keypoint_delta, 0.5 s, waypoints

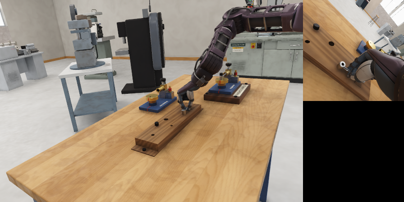R 106 333 779, 1 100 -1, -83 1 56, 2, tips 12 31 105, 20 44 106, 6 46 106, -9 34 55, -18 33 49. Camera 379, -3 35 94, 100 10 0

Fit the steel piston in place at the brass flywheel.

R444468556497500503504500498t501511497i499494498m499495497r500500496l501500496
